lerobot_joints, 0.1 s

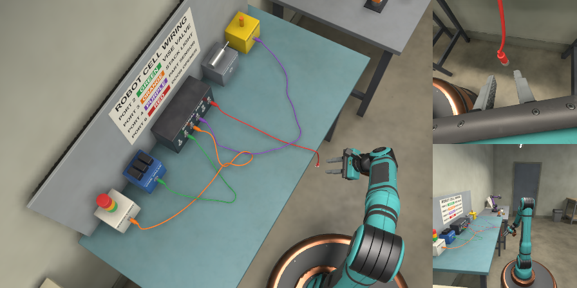R joints 84 3 135 53 67 39, 268 -434 704, 72 22 -66, 35 -93 8, 32. Camera 236 185 2381, 26 -28 -92, -87 -48 -10
{"j1.pos": 84.3, "j2.pos": 3.4, "j3.pos": 134.5, "j4.pos": 53.2, "j5.pos": 66.6, "j6.pos": 39.4, "grip.pos": 29}

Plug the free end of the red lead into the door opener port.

{"j1.pos": 82.6, "j2.pos": 2.6, "j3.pos": 136.1, "j4.pos": 57.8, "j5.pos": 63.5, "j6.pos": 34.2, "grip.pos": 29}
